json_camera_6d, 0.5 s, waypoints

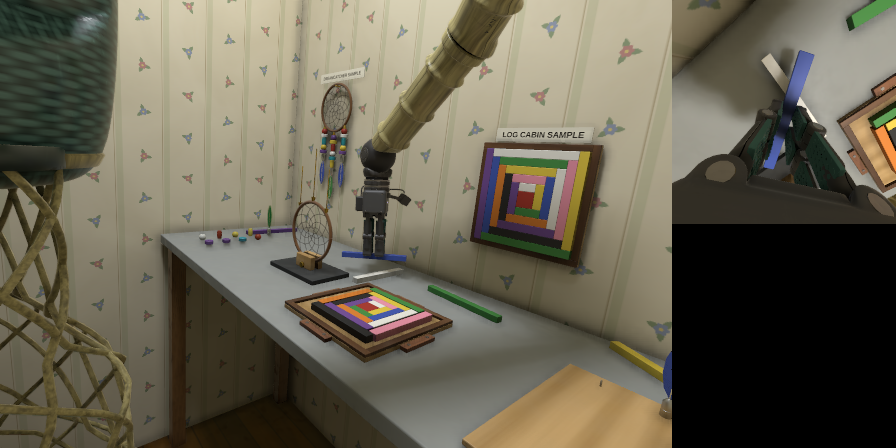R 96 61 916, -3 99 13, -23 12 -97, 15. Camera 289, 8 -98 -18
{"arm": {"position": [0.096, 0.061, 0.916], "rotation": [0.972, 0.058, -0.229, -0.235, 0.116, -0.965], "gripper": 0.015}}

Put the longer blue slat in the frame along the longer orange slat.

{"arm": {"position": [0.058, 0.083, 0.801], "rotation": [0.934, -0.046, 0.353, 0.354, 0.010, -0.935], "gripper": 0.000}}
